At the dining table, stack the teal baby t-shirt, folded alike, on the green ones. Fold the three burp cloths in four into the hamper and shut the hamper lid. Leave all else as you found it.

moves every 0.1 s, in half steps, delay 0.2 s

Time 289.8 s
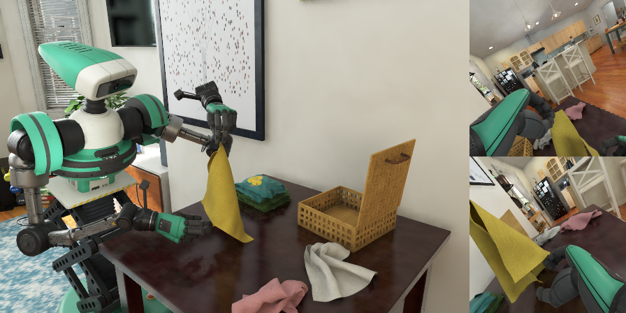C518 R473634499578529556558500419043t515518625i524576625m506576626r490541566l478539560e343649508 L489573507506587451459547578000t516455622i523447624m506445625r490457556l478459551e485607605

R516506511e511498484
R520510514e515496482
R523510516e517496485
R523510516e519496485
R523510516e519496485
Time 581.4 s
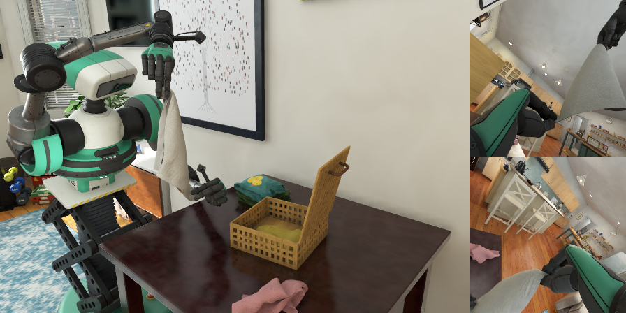C518 R456534482490596473513474404000t516538626i524550626m505550627r490543556l478542551e379517493 L472606486442492419432560542000t513461625i525452625m507451626r490459557l478459552e448643608

Lr499499499
hold
Lr500499499
hold
hold
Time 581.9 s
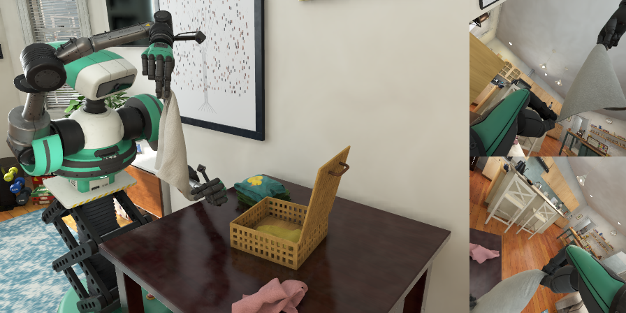C518 R456534482490596473513474404000t516538626i524550626m505550627r490543556l478542551e379517493 L472606486442492419432560542000t513461625i525452625m507451626r490458556l478458551e448643608

hold
hold
hold
hold
hold
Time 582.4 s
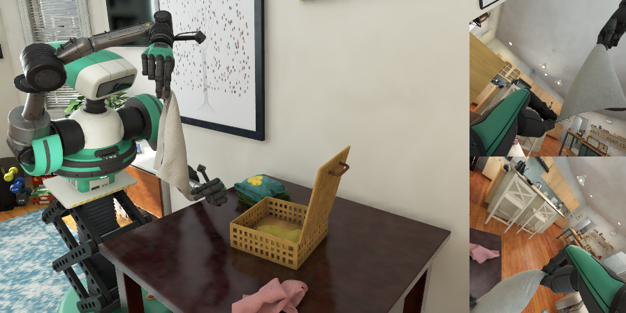C518 R456534482490596473513474404000t516538626i524550626m505550627r490543556l478542551e379517493 L472606486442492419432560542000t513461625i525452625m507451626r490457556l478458551e448643608

hold
hold
R494504497500498500500 L503496505504498499500
R489508492502496500500 L506490509511496498500
R484510485502496498500e476494486 L508484512514496499500
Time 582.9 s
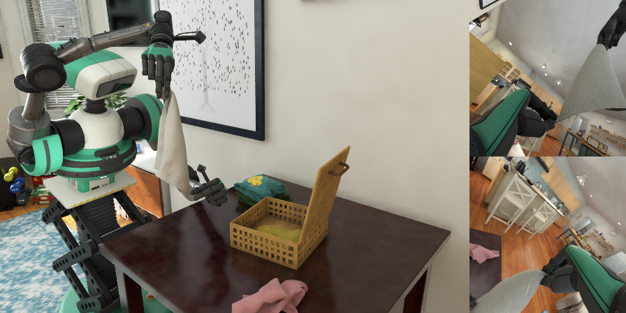C518 R456534482490596473513474404000t516538626i524550626m505550627r490543556l478542551e379517493 L472606486442492419432560542000t513461625i525452625m507451626r490457556l478458551e448643608

R483514483502494498500 L512482514519494497500
R479518480502492498500 L513478517521494496500
R480520478502492498500 L513474519523494496500
R480520478502492498500 L511474516525492496500
R479522480502492498500 L511476516525492496500
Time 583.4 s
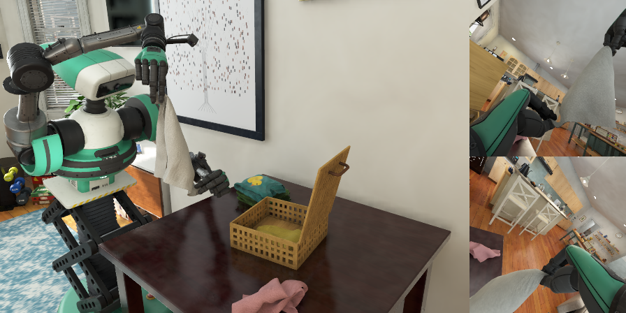C518 R453537478493596474518475405000t516538626i524550626m505550627r490543556l478542551e372517487 L475601489446506416432555548000t513461625i525452625m507451626r490457556l478458551e461633619

R481522482504494499500 L511478516525492496500
R483520483504494499500 L511480516523492496500e554364528
R484520485503492496500 L514482515521492496500e533384520
R486520487503492496500 L510482514521494494500e522396516
R486520487503492496500 L510482514522494492500t503479492e512408512
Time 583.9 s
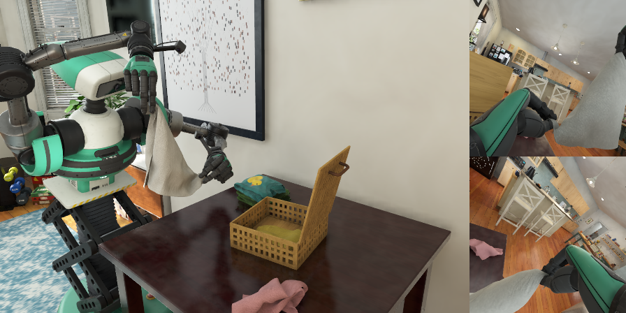C518 R448542473496597476523477405000t516538626i524550626m505550627r490543556l478542551e364519479 L478595493453525415429547553000t514461625i525452625m507451626r490457556l478458551e481600631

R488522488503492494500 L512482514520496491500
R486524485505492493500 L510478514520496489500
R484528485506490491500 L510478514523494488500e498436512
R483530483506488491500e458520472 L510476514524494488500
R483532483506488491500 L508478514524494488500
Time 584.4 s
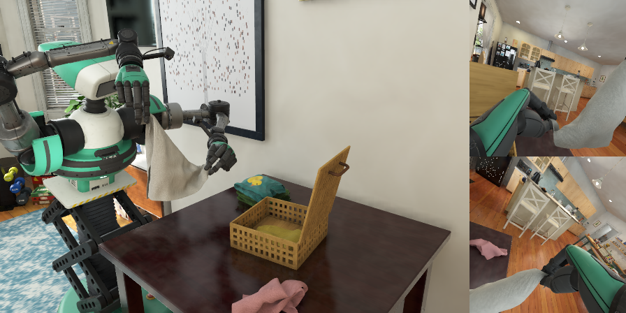C518 R444548469503598479530479407000t516538626i524550626m505550627r490543556l478542551e356523471 L482590498461545420429540557000t513461625i525452625m507451626r490457556l478458551e484578634

R484532485506490491500 L508472514523494486500
R484536487508490491500e472542463 L506476513524494488500
R486534485506490491500 L506476513524494488500
R488538486506490491500 L504476511524494488500
R488538488506488491500 L502474511524494488500
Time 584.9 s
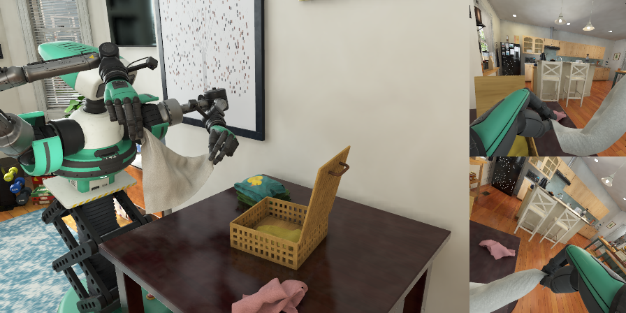C518 R440556466513598485538481409000t515538626i524550626m505550627r490543556l478542551e346531462 L485583502472565430429535561000t513461625i525452625m507451626r490457556l478458551e483566636

R490536490506488491500 L503474509524494488500
R491536492506490491500 L501476506523494486500
R495536495508490491500 L499476504523494486500
R496536497508488491500 L496476501523494488500
R498534498508490491500 L494476499523494486500
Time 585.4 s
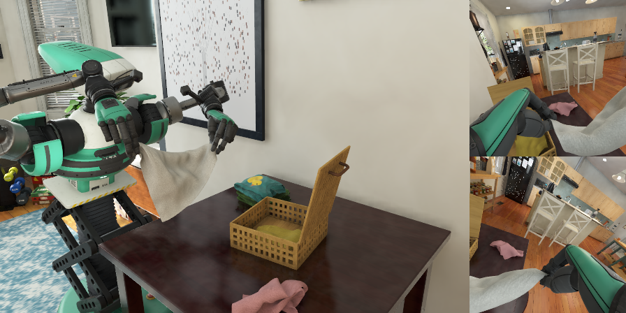C518 R438566462523597492545482413000t515538626i524550626m505550627r490543556l478542551e337541456 L487577506484582445429529564000t513461625i525452625m506452625r490457556l478458551e483558632

R498534498508492491500 L492476499521496483500
R498536500508490489500 L490476498519496483500
R498538500508490489500 L489478496520496481500
R500536500508492489500 L487478494522494482500
R500536500510492490500 L485476493521494483500e494464454
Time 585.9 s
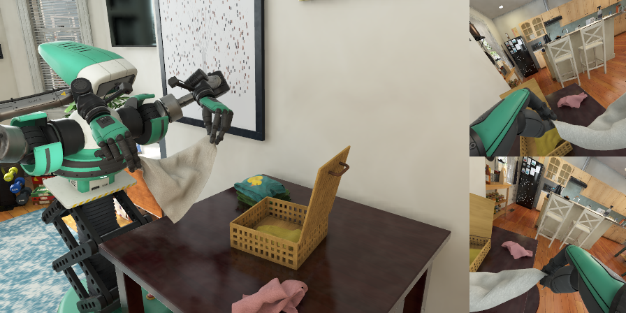C518 R438574462531595501551484416000t515538626i524550626m505550627r490543556l478542551e329550453 L486571506497592461429525566000t513461625i525452625m506452625r490457556l478458551e483548624

R500538500510490490500 L485476491521496483500
R502538500508490489500e473522501 L485480491521496483500
R502536502508492489500 L483480491520496481500e486466453
R500536502508492489500 L483480491520496481500e491476450
R502538502510490490500 L484484489521496483500m499508496e487476449
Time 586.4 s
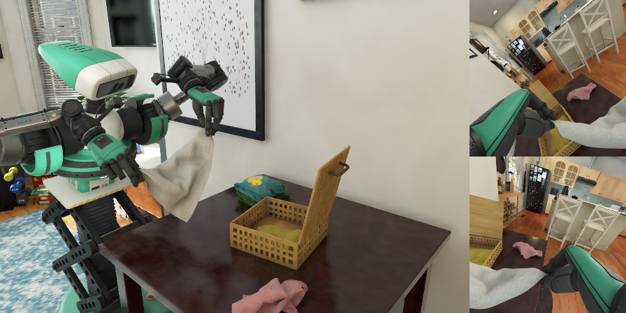C518 R438583463540591512557486419000t515538626i524550626m505550627r490543556l478542551e322558452 L483564505513597481430523568000t513461625i525452625m506452625r490457556l478458551e480538612

R504536501510490490500 L484484489519496483500
R502538502510492490500 L484486489520496481500
R502536502510490490500 L486486489520496481500
R504536503512490490500 L486488489520496481500
R506536503512490490500 L484490489518496481500
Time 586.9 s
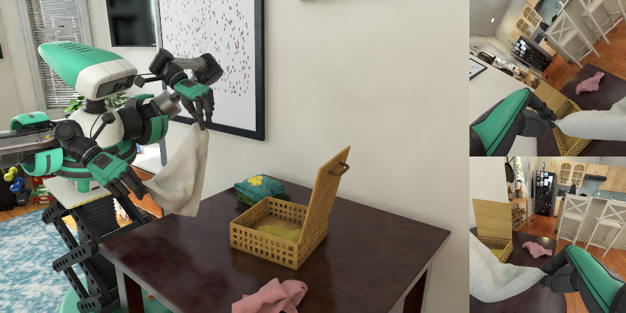C518 R439594464548585524563487423000t515538626i524550626m505550627r490543556l478542551e317565453 L479558503532595502431521570000t513461625i525452625m507452625r490457556l478458551e476531599

R507536505512488490500 L482492487518496479500
R507536507514488492500 L482492487518496479500
R507534507514490492500 L484494487517498483500
R509530508512490492500 L486496487515498484500e467480468
R507524505509492494500 L488498490513498486500
